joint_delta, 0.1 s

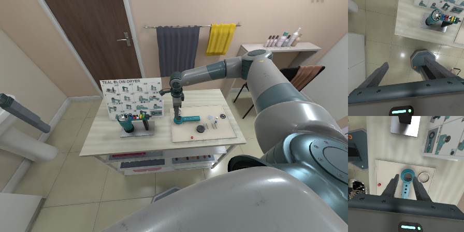R joints 85 44 -107 103 -99 71 -9, 586 -250 967, 0 0 -100, 94 -33 0, 49. L joints -27 130 33 124 120 -71 49, 463 329 1275, 0 0 -100, 0 -100 0, 128. Torso joints 866. Base. Head -24 52. Camera 125 -30 1584, 56 -25 -79, -40 -91 0

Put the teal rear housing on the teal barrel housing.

R480560491495485476442500 B500500500
